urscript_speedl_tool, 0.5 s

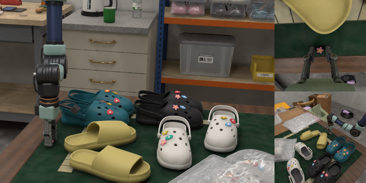R -277 685 1432, 0 100 0, -14 0 -99, 34. Camera 705, 1 33 94, 100 -3 0

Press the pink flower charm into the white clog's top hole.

speedl(in_tool([0.000, 0.000, 0.002, 0.00, 0.00, 0.00]), a=5)
rq_move(186)
